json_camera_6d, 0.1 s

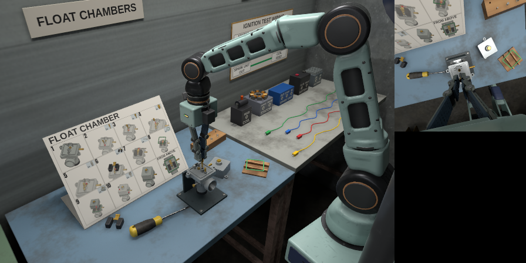R 10 69 932, 3 85 52, 74 -37 57, 8. Base. Camera 719, -3 -86 -52
{"arm": {"position": [0.010, 0.069, 0.932], "rotation": [-0.677, -0.363, 0.641, 0.736, -0.373, 0.566], "gripper": 0.008}, "base": [0.000, 0.000, 0.000]}

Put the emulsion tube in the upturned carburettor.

{"arm": {"position": [0.010, 0.072, 0.934], "rotation": [-0.676, -0.363, 0.641, 0.736, -0.373, 0.566], "gripper": 0.000}, "base": [0.000, 0.000, 0.000]}
